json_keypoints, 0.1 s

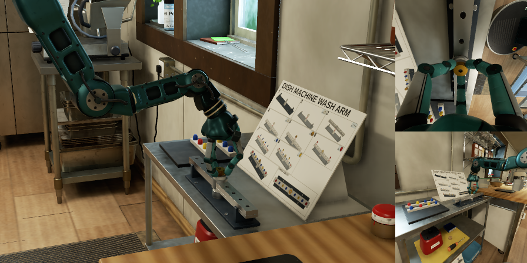R 542 -90 86, 0 0 -100, -78 63 0, 25, tips 0 -21 153, 17 10 153, -19 11 152. Base. Camera -250 -1240 621, 51 81 -29, 85 -53 1
{"arm": {"points": [542.0, -90.9, 206.5, 559.4, -104.5, 86.4, 524.5, -76.5, 86.5], "thumb": [0.0, -20.5, 152.6], "index": [16.8, 9.7, 152.5], "middle": [-19.1, 11.0, 152.0]}, "base": [0.0, 0.0, 0.000]}

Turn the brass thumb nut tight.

{"arm": {"points": [543.2, -89.5, 206.6, 548.3, -102.1, 86.6, 537.2, -77.7, 86.6], "thumb": [0.0, -8.1, 148.0], "index": [5.3, 3.2, 146.0], "middle": [-6.0, 3.5, 146.5]}, "base": [0.2, 0.0, 0.000]}
